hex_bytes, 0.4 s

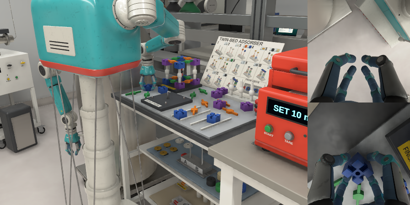R -47 475 1574, 1 100 1, 67 0 -75, 48, tips 0 -31 123, 30 0 123, 0 30 123, -30 0 123. L -489 829 1508, 0 100 0, 76 0 -64, 20, tips 0 17 123, 17 0 123, 0 -17 123, -17 0 123. Base. Camera 1361, -1 34 94, 100 4 0

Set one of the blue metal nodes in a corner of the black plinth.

800800800800800800D208008617EE7758007E78007757E78888007E8800800800800800800D7A800800800800800800800800800800800800800800800
